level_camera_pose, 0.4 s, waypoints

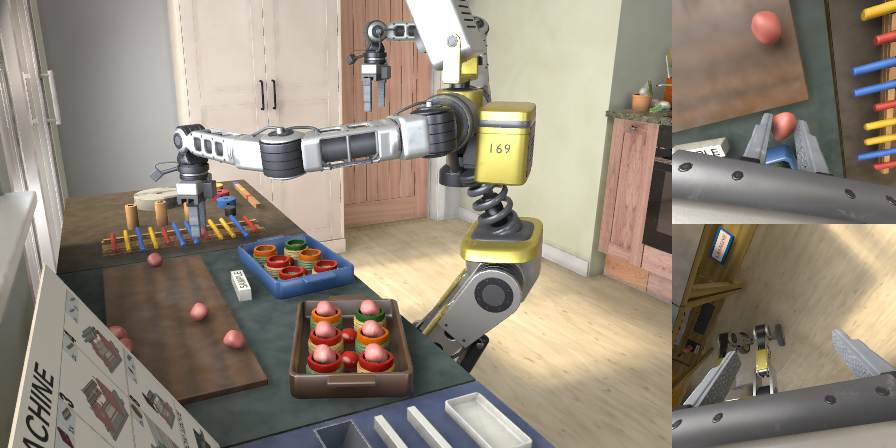R 112 191 1762, 0 100 0, 38 0 92, 110. L -324 412 1279, 0 100 0, 10 0 100, 28. Base. Camera 502, -1 30 95, 100 2 0
R528548691500600500538500592110 L419603570500600500510500600028 B500500500

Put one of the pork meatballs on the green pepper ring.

L458602576500600500510500600027
